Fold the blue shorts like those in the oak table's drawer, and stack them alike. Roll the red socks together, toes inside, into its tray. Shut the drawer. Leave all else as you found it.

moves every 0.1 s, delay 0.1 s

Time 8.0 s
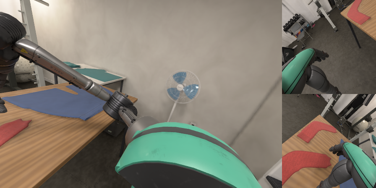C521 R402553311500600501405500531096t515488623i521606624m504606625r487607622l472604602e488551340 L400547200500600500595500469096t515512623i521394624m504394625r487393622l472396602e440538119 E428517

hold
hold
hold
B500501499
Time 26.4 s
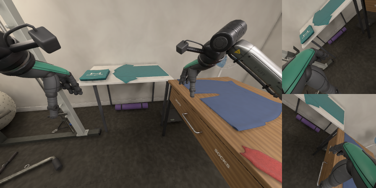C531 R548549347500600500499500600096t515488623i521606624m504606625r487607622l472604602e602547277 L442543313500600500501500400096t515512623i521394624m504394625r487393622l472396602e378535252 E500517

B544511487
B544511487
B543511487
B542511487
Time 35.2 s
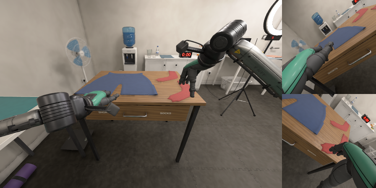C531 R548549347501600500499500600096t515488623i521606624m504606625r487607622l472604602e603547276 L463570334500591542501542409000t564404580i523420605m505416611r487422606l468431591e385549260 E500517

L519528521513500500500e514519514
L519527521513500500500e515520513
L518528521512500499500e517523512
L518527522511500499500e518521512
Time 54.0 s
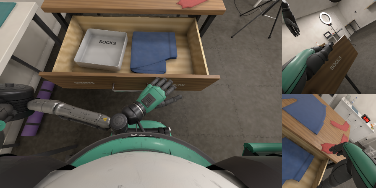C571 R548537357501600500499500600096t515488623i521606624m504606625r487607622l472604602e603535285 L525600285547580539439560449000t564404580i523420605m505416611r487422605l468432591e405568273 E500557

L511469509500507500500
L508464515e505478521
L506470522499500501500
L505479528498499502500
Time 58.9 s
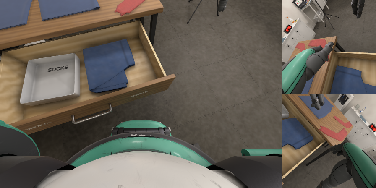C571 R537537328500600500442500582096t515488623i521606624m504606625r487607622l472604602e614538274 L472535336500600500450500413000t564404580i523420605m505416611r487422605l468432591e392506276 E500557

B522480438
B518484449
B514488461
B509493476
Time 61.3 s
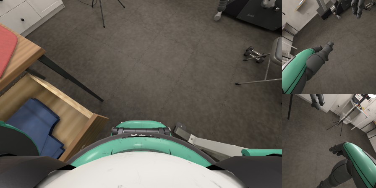C571 R537537328500600501442500582096t515488623i521606624m504606625r487607622l472604602e611538276 L472535336500600500450500413000t564404580i523420605m505416611r487422605l468432591e389506272 E500557

B510487500
B517476500
B520472500
B516477500
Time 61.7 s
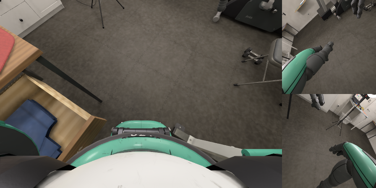C571 R537536328500600501442500582096t515488623i521606624m504606625r487607622l472604602e611538276 L472535336500600500450500413000t564404580i523420605m505416611r487422605l468432591e389506272 E500557

B509489500
hold
B503502500
B506502500
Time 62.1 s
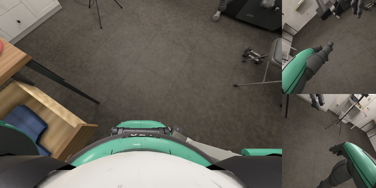C571 R537536328500600501442500582096t515488623i521606624m504606625r487607622l472604602e611538276 L472535336500600500450500413000t564404580i523420605m505416611r487422605l468432591e389506272 E500557

B510500500
B513499500
B516499500
B518500500
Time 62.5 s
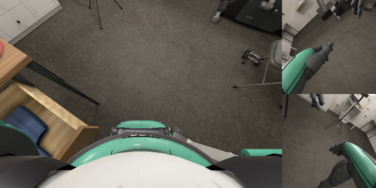C571 R537537328500600500442500582096t515488623i521606624m504606625r487607622l472604602e611538276 L472535336500600500450500413000t564404580i523420605m505416611r487422605l468432591e389506273 E500557

B520501500
B523500500
B526500500
B528500501
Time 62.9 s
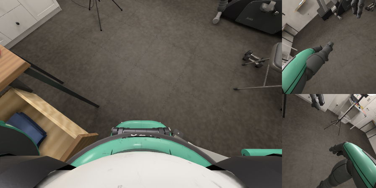C571 R537536328500600501442500582096t515488623i521606624m504606625r487607622l472604602e611538276 L472535336500600500450500413000t564404580i523420605m505416611r487422605l468432591e389506272 E500557

B530500501
B532500500
B534500500
B536500500
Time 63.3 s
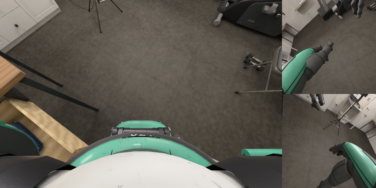C571 R537536328500600501442500582096t515488623i521606624m504606625r487607622l472604602e611538276 L472535336500600500450500413000t564404580i523420605m505416611r487422605l468432591e389506272 E500557

B537500500
B539500500
B540500500
B542500500
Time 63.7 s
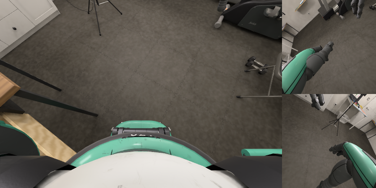C571 R537536328500600501442500582096t515488623i521606624m504606625r487607622l472604602e611538278 L472535336500600500450500413000t564404580i523420605m505416611r487422605l468432591e389506274 E500557

B543500500
B544500500
B544500500
B544500500
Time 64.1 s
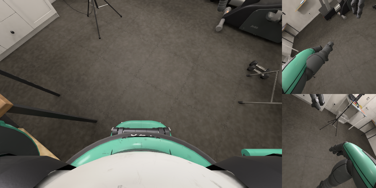C571 R537536328500600501442500582096t515488623i521606624m504606625r487607622l472604602e611538278 L472535336500600500450500413000t564404580i523420605m505416611r487422605l468432591e389506274 E500557

B545500501
B545500501
B546500500
B545500500
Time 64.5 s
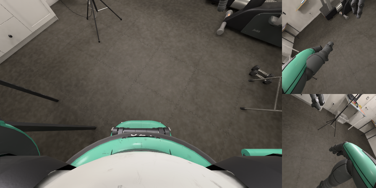C571 R537536328500600501442500582096t515488623i521606624m504606625r487607622l472604602e611538278 L472535336500600500450500413000t564404580i523420605m505416611r487422605l468432591e389506274 E500557

B545500500
B544500500
B544500500
B543500500
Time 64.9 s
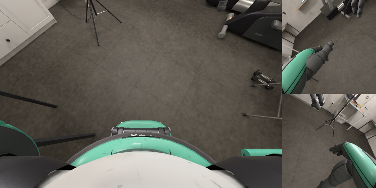C571 R537536328500600501442500582096t515488623i521606624m504606625r487607622l472604602e611538278 L472535336500600500450500413000t564404580i523420605m505416611r487422605l468432591e389506274 E500557

B542500500
B541500500
B539500501
B538500501
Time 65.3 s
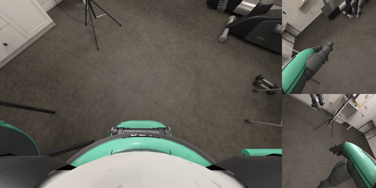C571 R537536328500600501442500582096t515488623i521606624m504606625r487607622l472604602e611538276 L472535336500600500450500413000t564404580i523420605m505416611r487422605l468432591e389506272 E500557

B536500500
B535500500
B532500500
B531500500
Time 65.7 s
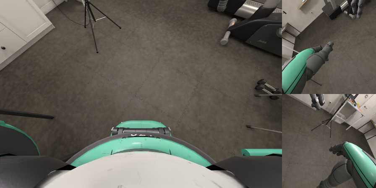C571 R537536328500600501442500582096t515488623i521606624m504606625r487607622l472604602e611538277 L472535336500600500450500413000t564404580i523420605m505416611r487422605l468432591e389506273 E500557

B528500500
B526500500
B523500500
B522500500
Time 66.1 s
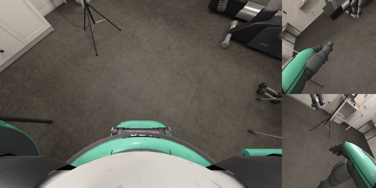C571 R537537328500600500442500582096t515488623i521606624m504606625r487607622l472604602e611538277 L472535336500600500450500413000t564404580i523420605m505416611r487422605l468432591e389506273 E500557

B519500500
B516500500
B513500500
B511500500
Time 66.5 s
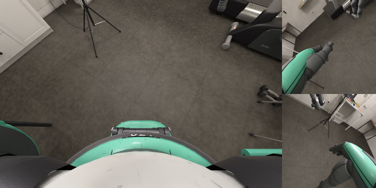C571 R537537328500600500442500582096t515488623i521606624m504606625r487607622l472604602e611538275 L472535336500600500450500413000t564404580i523420605m505416611r487422605l468432591e389506272 E500557

B508500500
B505500500
hold
B502500502
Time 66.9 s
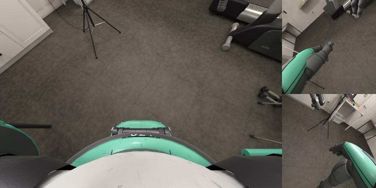C571 R537537328500600500442500582096t515488623i521606624m504606625r487607622l472604602e611538275 L472535336500600500450500413000t564404580i523420605m505416611r487422605l468432591e389506272 E500557

B504501505
B508503509
B511504513
B515504517
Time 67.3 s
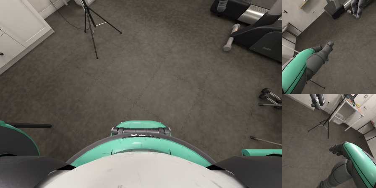C571 R537536328500600501442499582096t515488623i521606624m504606625r487607622l472604602e610538277 L472535336500600500450500413000t564404580i523420605m505416611r487422605l468432591e388506272 E500557

B518505521
B521506524
B523508528
B526509531
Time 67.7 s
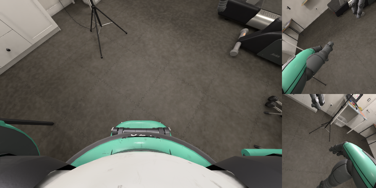C571 R537536328500600501442500582096t515488623i521606624m504606625r487607622l472604602e610538278 L472535336500600500450500413000t564404580i523420605m505416611r487422605l468432591e388506272 E500557

B529510534
B532510537
B534511540
B536512543
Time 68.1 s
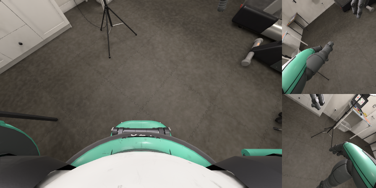C571 R537536328500600501442500582096t515488623i521606624m504606625r487607622l472604602e611538276 L472535336500600500450500413000t564404580i523420605m505416611r487422605l468432591e389506272 E500557

B538512545
B539513547
B540514548
B542514549
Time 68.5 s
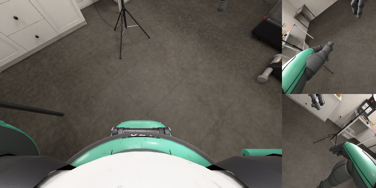C571 R537537328500600501442500582096t515488623i521606624m504606625r487607622l472604602e609538280 L472535336500600500450500413000t564404580i523420605m505416611r487422605l468432591e387506272 E500557

B543514550
B543514551
B543515552
B543515552
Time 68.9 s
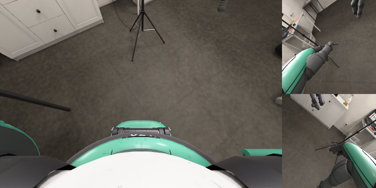C571 R537537328500600500442500582096t515488623i521606624m504606625r487607622l472604602e609538280 L472535336500600500450500413000t564404580i523420605m505416611r487422605l468432591e387506272 E500557

B543515551
B543514550
B542514550
B541514549
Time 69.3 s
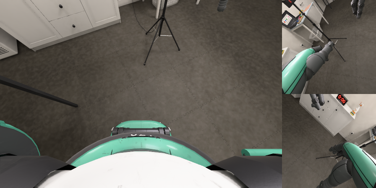C571 R537537328500600500442500582096t515488623i521606624m504606625r487607622l472604602e611538276 L472535336500600500450500413000t564404580i523420605m505416611r487422605l468432591e389506272 E500557

B540513547
B538513545
B536512543
B534511540
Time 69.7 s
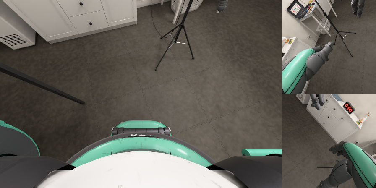C571 R537537328500600500442500582096t515488623i521606624m504606625r487607622l472604602e609538279 L472535336500600500450500413000t564404580i523420605m505416611r487422605l468432591e388506272 E500557

B532510538
B530510535
B527509532
B524508528
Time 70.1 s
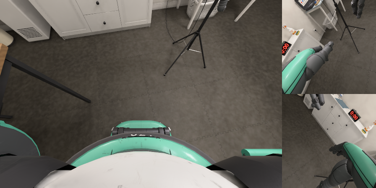C571 R537537328500600500442500582096t515488623i521606624m504606625r487607622l472604602e611538275 L472535336500600500450500413000t564404580i523420605m505416611r487422605l468432591e389506272 E500557

B521506525
B518505522
B515504518
B512504514
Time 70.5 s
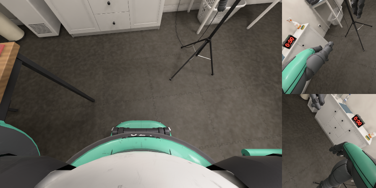C571 R537537328500600500442500582096t515488623i521606624m504606625r487607622l472604602e610538277 L472535336500600500450500413000t564404580i523420605m505416611r487422605l468432591e389506272 E500557

B509503509
B505502506
hold
B501500501
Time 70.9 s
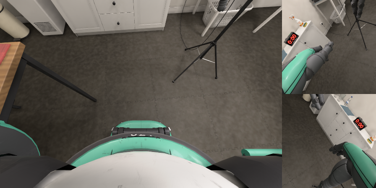C571 R537537328500600500442500582096t515488623i521606624m504606625r487607622l472604602e611538275 L472535336500600500450500413000t564404580i523420605m505416611r487422605l468432591e389506272 E500557

B504499502
B507499504
B509499506
B511499507
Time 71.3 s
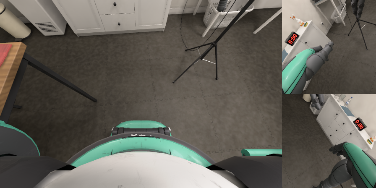C571 R537537328500600501442500582096t515488623i521606624m504606625r487607622l472604602e611538276 L472535336500600500450500413000t564404580i523420605m505416611r487422605l468432591e389506272 E500557

B513498508
B516498509
B518498511
B521498513
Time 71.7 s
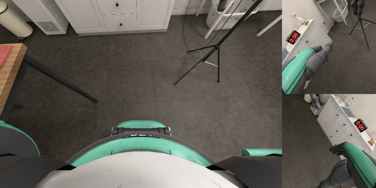C571 R537536328500600501442500582096t515488623i521606624m504606625r487607622l472604602e611538278 L472535336500600500450500413000t564404580i523420605m505416611r487422605l468432591e389506273 E500557

B522498514
B524498515
B526498516
B529497518
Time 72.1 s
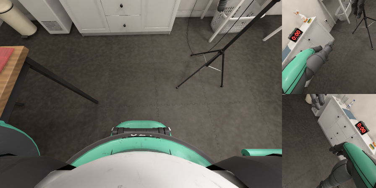C571 R537536328500600501442500582096t515488623i521606624m504606625r487607622l472604602e611538278 L472535336500600500450500413000t564404580i523420605m505416611r487422605l468432591e389506273 E500557

B531497519
B532497520
B534497521
B535497522
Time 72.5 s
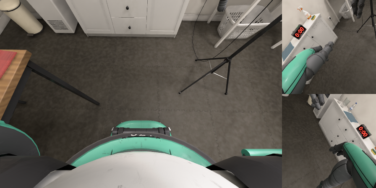C571 R537537328500600501442500582096t515488623i521606624m504606625r487607622l472604602e611538278 L472535336500600500450500413000t564404580i523420605m505416611r487422605l468432591e389506273 E500557

B537496523
B538496523
B540496524
B540497525
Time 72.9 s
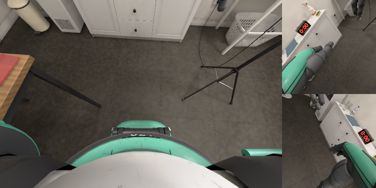C571 R537536328500600501442500582096t515488623i521606624m504606625r487607622l472604602e611538276 L472535336500600500450500413000t564404580i523420605m505416611r487422605l468432591e389506272 E500557

B541497526
B542496527
B544496527
B544496527
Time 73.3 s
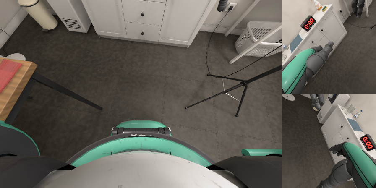C571 R537536328500600501442500582096t515488623i521606624m504606625r487607622l472604602e611538279 L472535336500600500450500413000t564404580i523420605m505416611r487422605l468432591e389506273 E500557

B545496527
B545496528
B545496528
B545496528
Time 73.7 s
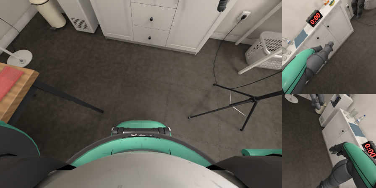C571 R537536328500600501442500582096t515488623i521606624m504606625r487607622l472604602e610538279 L472535336500600500450500413000t564404580i523420605m505416611r487422605l468432591e389506273 E500557

B545496528
B546496528
B545496528
B545496528
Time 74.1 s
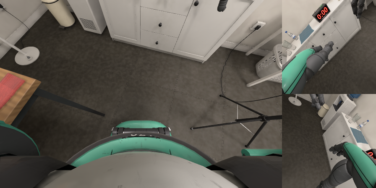C571 R537536328500600501442500582096t515488623i521606624m504606625r487607622l472604602e611538276 L472535336500600500450500413000t564404580i523420605m505416611r487422605l468432591e389506272 E500557

B544497527
B544496527
B542496526
B542496526
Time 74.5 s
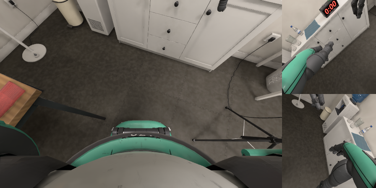C571 R537536328500600501442500582096t515488623i521606624m504606625r487607622l472604602e611538279 L472535336500600500450500413000t564404580i523420605m505416611r487422605l468432591e389506273 E500557

B541497525
B540497525
B538497524
B537496523
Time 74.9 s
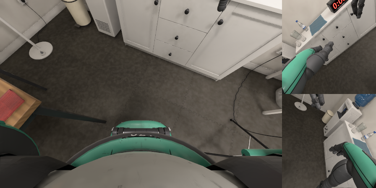C571 R537537328500600500442500582096t515488623i521606624m504606625r487607622l472604602e611538278 L472535336500600500450500413000t564404580i523420605m505416611r487422605l468432591e389506273 E500557

B535496522
B534497521
B532497520
B531497519
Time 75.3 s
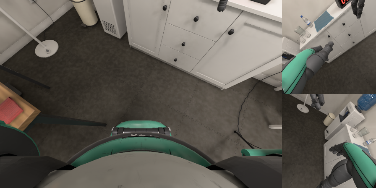C571 R537536328500600501442500582096t515488623i521606624m504606625r487607622l472604602e610538278 L472535336500600500450500413000t564404580i523420605m505416611r487422605l468432591e389506273 E500557

B529497518
B527498517
B525498515
B523498514
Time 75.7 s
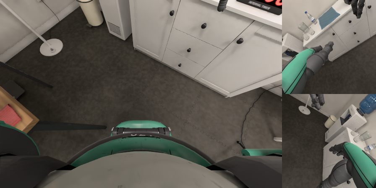C571 R537537328500600500442500582096t515488623i521606624m504606625r487607622l472604602e611538275 L472535336500600500450500413000t564404580i523420605m505416611r487422605l468432591e389506272 E500557

B521498513
B518498512
B516498510
B514498508
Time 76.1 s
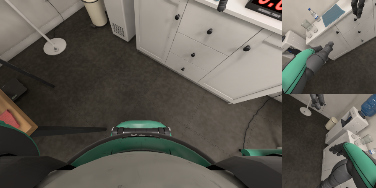C571 R537537328500600500442500582096t515488623i521606624m504606625r487607622l472604602e611538276 L472535336500600500450500413000t564404580i523420605m505416611r487422605l468432591e389506272 E500557

B512499507
B509499506
B506499504
B504499502
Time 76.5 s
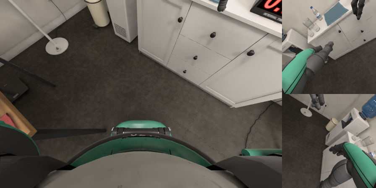C571 R537537328500600500442500582096t515488623i521606624m504606625r487607622l472604602e611538276 L472535336500600500450500413000t564404580i523420605m505416611r487422605l468432591e389506272 E500557

hold
B502500502
B503500504
B506499506
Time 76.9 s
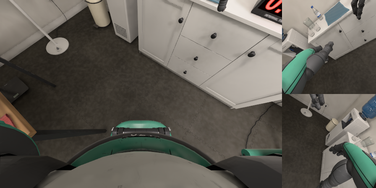C571 R537536328500600501442500582096t515488623i521606624m504606625r487607622l472604602e611538276 L472535336500600500450500413000t564404580i523420605m505416611r487422605l468432591e389506272 E500557

B509499508
B512498511
B514498513
B517497516
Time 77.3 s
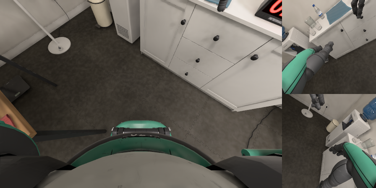C571 R537536328500600501442500582096t515488623i521606624m504606625r487607622l472604602e611538276 L472535336500600500450500413000t564404580i523420605m505416611r487422605l468432591e389506272 E500557

B520497518
B522497521
B524497523
B526497525
